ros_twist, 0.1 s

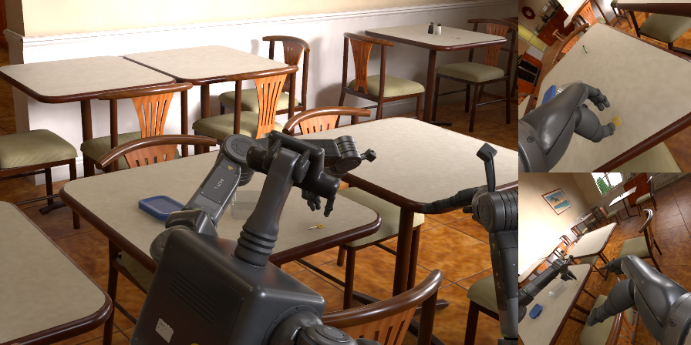R 550 -85 1022, -10 91 -40, 100 9 -5, 96, tips 15 -12 123, 21 106 124, 4 106 125, -13 107 122, -28 104 102. L 704 459 780, 0 1 -100, -7 -100 -1, 34, tips 15 -23 124, 23 -71 126, 6 -71 125, -10 -40 66, -21 -39 60. Camera -527 -943 1559, 55 76 -34, 81 -58 2

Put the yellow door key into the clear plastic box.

right_twist: {linear: {x: 0.000, y: 0.000, z: 0.000}, angular: {x: 0.00, y: 0.00, z: 0.00}}
right_gripper: {position: 0.096}
right_thumb: {thumb_x: 0.000, thumb_y: 0.000, thumb_z: 0.000}
right_index: {index_x: 0.000, index_y: 0.000, index_z: 0.000}
right_middle: {middle_x: 0.000, middle_y: 0.000, middle_z: 0.000}
right_ring: {ring_x: 0.000, ring_y: 0.000, ring_z: 0.000}
right_little: {little_x: 0.000, little_y: 0.000, little_z: 0.000}
left_twist: {linear: {x: 0.000, y: 0.000, z: 0.000}, angular: {x: 0.00, y: 0.00, z: 0.00}}
left_gripper: {position: 0.034}
left_thumb: {thumb_x: 0.000, thumb_y: 0.000, thumb_z: 0.000}
left_index: {index_x: 0.000, index_y: 0.000, index_z: 0.000}
left_middle: {middle_x: 0.000, middle_y: 0.000, middle_z: 0.000}
left_ring: {ring_x: 0.000, ring_y: 0.000, ring_z: 0.000}
left_little: {little_x: 0.000, little_y: 0.000, little_z: 0.000}
